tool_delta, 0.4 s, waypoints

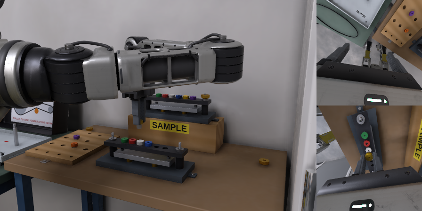R -57 217 823, 0 100 1, 42 -1 91, 21. L -519 103 888, 0 100 0, 100 0 -9, 110. Base. Camera 347, 0 21 98, 100 0 0

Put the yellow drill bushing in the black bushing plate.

R441498536500499500479 L500500500 B500500500
